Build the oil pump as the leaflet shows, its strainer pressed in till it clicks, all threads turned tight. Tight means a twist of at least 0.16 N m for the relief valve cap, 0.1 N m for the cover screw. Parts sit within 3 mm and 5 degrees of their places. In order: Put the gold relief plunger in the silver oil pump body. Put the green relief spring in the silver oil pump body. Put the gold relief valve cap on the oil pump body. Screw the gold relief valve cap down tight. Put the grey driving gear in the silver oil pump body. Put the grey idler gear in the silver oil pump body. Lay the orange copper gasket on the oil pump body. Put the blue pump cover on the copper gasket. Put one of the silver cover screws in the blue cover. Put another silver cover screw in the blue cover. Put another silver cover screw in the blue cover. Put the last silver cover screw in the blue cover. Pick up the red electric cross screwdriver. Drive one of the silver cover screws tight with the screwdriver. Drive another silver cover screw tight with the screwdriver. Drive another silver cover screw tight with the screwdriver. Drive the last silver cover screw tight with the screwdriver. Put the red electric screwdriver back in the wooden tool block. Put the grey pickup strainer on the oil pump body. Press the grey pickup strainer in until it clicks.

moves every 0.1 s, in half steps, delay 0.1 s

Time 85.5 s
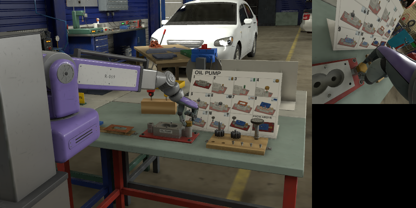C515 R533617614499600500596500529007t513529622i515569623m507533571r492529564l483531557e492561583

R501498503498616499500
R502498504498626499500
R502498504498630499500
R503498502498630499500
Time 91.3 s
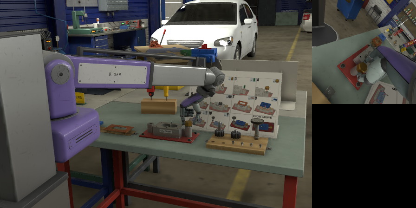C515 R533617615500600500401500512014t515524622i515571623m506536587r492532578l482532570e542563600

Rt500503500
R501500498500508500500t500503500
R499500497500546500500t500503500
R499498497500590500500t500503500
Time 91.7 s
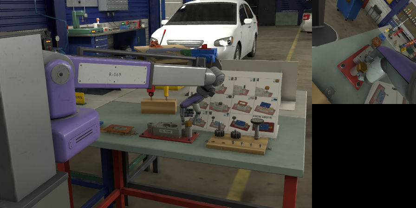C515 R534617615500600500401500513012t515528622i515572623m506536587r492532578l482532570e542563600

R498498496500618500500t500503500
R498498496500628500500i500495499m500500499
R497498498501630498500t502510497i501487498m501499496r500499496l501499497
R497498498503630499500t503517494i502481497m501498496l501499496
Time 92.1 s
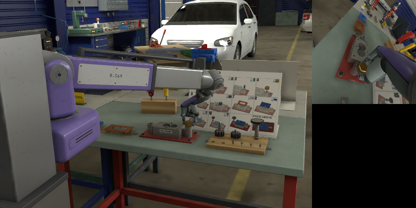C515 R534618615500600499430501571011t514528622i515573623m506536587r492532578l482532570e536562584

R497498498503628499500t503518494i502482497m500498496r500499496l502499496
R497498498501628498500t504519493m500498496r500499496l502499496
R497498498501626498500m500498496r500499496l502500496
R498498499502618497500m500499496r500499496l501499496
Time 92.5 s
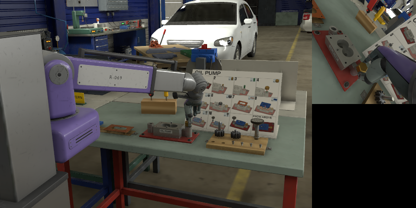C515 R533618615499600499506501600008t514529622i515570623m506534582r492531574l483531566e516562573

R497496501502594497500m500499496r500499496l501499496
R498496503501566496500m500499496r500499496l500499496
R498496503499544497500m500499496r500499496
R499498502500536500500t503518494m500499496r500499496
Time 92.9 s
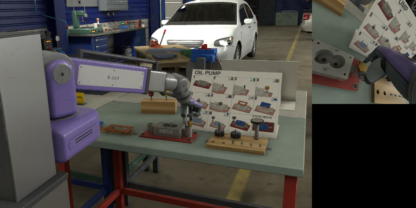C515 R533618614499600500564500577008t515528622i515570623m507533577r492529570l484530560e501562574

R499498502500536500500m500499496r500499496l500501499
R499496502500536500500
R499496502499536497500t504519493m500500497r500500497l500501499
R499498502498552499500
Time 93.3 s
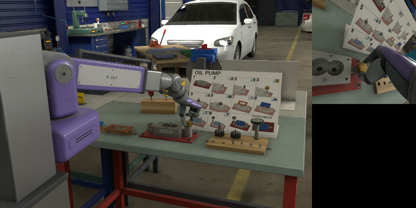C515 R533618615499600500580501560007t514528622i515570623m507532573r492528566l483530558e496561577

R499498502500582500500
R501498503500610500500m500500498r500501498
R501498503499624497500
R501496503498628499500
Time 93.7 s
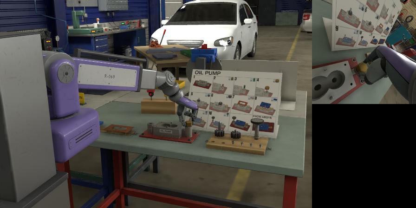C515 R533618614498600500599501517007t514529622i515570623m507532571r492528565l483531557e491562587

R502496504498630499500
R502498504497630501500
R502498504497630501500
R503496502497608501500
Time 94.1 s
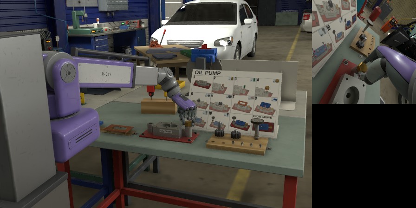C515 R533618615500600501579501438007t514529622i515570623m507532569r492529564l483531557e495562608

R503496502497566501500
hold
hold
hold
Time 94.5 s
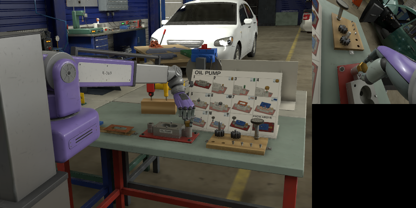C515 R533618615500600500540500409007t513529621i515570623m507532569r492529564l483531557e504563619

Rt503510497i501491498
R503494499t500501500i500499500r500500499
Rt500499500i500501500r500500501
R501494498500492500500r499500500
R499498497500456500500t501499500i500501500r500500499
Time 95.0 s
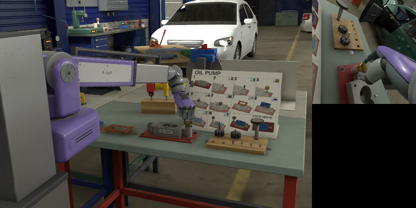C515 R533618615500600500540500409009t513528622i515572623m507532569r493529564l483531557e504563619

R499500497500414500500r500500499
R498500496500384500500t500496500i500504500
R498498496501378498500t501492500i500504500m500499506r499501506l500500506
R498498496501374498500t501491500m500502511r499501507l500500505
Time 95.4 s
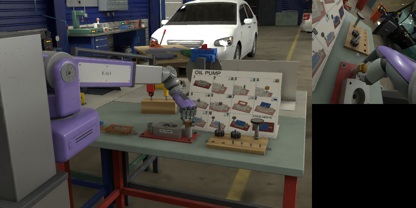C515 R533618615499600500576500435011t514526622i515573623m507532569r492529565l483531557e496562610

R498498496503374499500t501495500i500501500m500502508r499501505l500501509
R498498496503374499500t501499500m500502505r500501503l500501506
R499498497503376499500m499503506r500501503l500500503
R501498496503382499500r500501503l500500502
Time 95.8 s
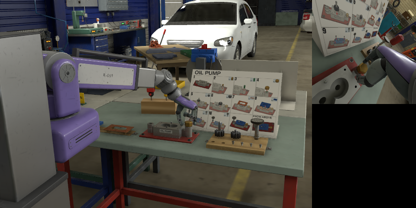C515 R533618615499600499600501510021t514519622i515576623m507533579r492530572l483531564e491562590

R502498497503388499500r500501503l500501502
R502498497503390499500m500501503l500502504
R504498498503390499500r500500502l500501502
R504498498503388499500m500501502r500500502l500501502
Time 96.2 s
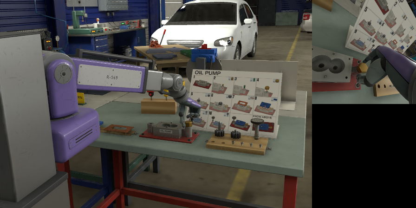C515 R533618615499600498567502575022t515519622i515576623m506536584r492531576l482532567e500561575

R503498499503384502500m500500502l500500502
R502498501503378502500l500500503
R502496501503374502500m500500501l500500501
R502496501502374501500l500500501
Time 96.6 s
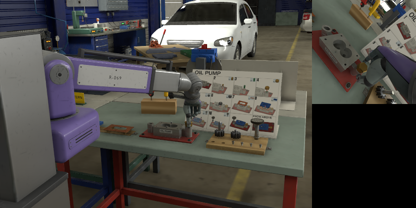C515 R533618615500600499499501600022t515519622i515576623m506536587r492531578l482532570e517562573

R503498499501376503500
R500498500501376503500
R500498500499374502500
R499498502499376502500
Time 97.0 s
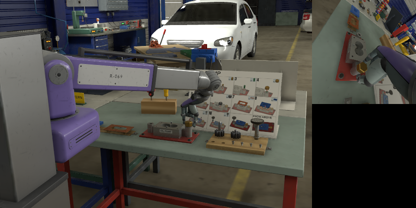C515 R534618615501600500427501568022t515519622i515576623m506536587r492531578l482532570e536563584

R502498501498376503500
R499498502498396503500
R500496500498438503500
hold
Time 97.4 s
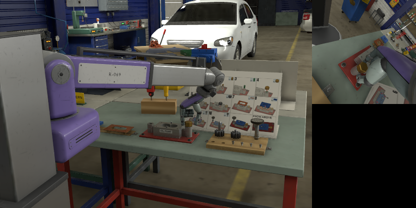C515 R534618615500600501400500498022t515519622i515576623m506536587r492531578l482532570e542563603

hold
hold
Rt500501500i500499500
Rt500505500i500495500
R498498499501498498500
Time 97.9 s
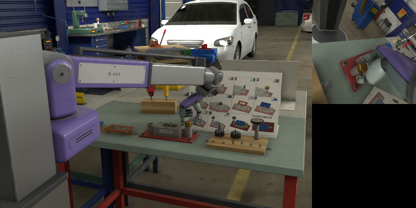C515 R534618615499600500401499488022t515519622i515576623m506536587r492531578l482532570e542563606

Rt500504500i500495500
Rt500504500i500495500
Rt500504500
Rt500504500i500499500
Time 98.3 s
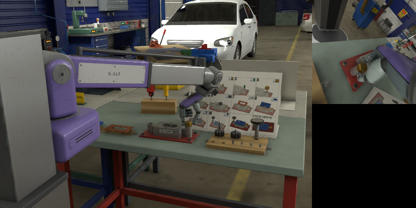C515 R533618615500600500401500487014t515524622i515571623m506536587r492531578l482532570e542563606

R500500500500508500500t500504500
R501500498500548500500t500504500
R499500497500590500500t500504500
R501498496500620500500t501505499i501489499m500500499r500500499
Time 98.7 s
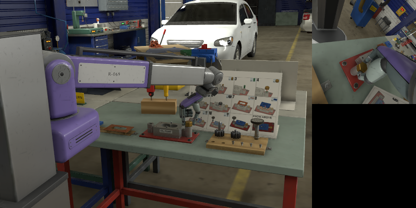C515 R533618615500600500400500496010t515528622i515571623m506536587r492531578l482532570e542563604

R499498497500628500500t502511496i502482497m500498496r500499496l501499497
R499498497502632501500t503518493i503477495l502499496
R499498497503630499500m500498496r500499496
R499498497501630498500t502519493m500498496r500499496l502500496
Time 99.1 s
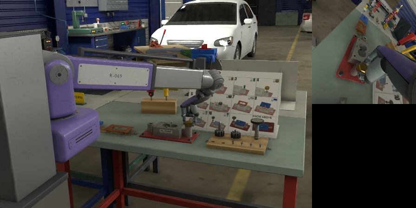C515 R533618615500600499427501568008t515528622i516569623m506535584r492531576l482531568e536563585

R498498496501628498500m500498496r500499496l501499496
R498498496501630498500m501499496r500499496l501499496
R497496498502624497500m501499496r500499496l501499496
R498496499502596497500t503519493m500499496r500499496l501500496
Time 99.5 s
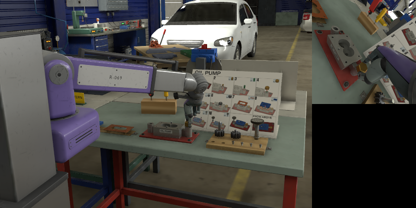C515 R533618615499600499502501600007t514529622i516568623m506533579r492530572l483530563e517562573

R498496499502564497500t503519494m500499496r500499496
R500496500501542498500m500499496r500499496l500500498
R498496499501536498500m500499496r500499496l500500498
R497496501500536500500
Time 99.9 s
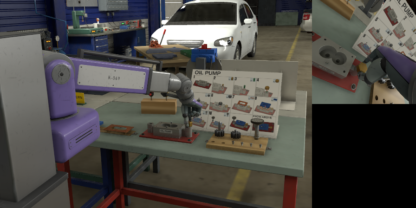C515 R533618615499600500550500587007t515528622i516568623m507532575r492528568l484530559e504562573

R498498499500536500500t504520493m500500497r499500497l500501499
R500498500498538499500
R497498501498556499500
R497498501498580499500
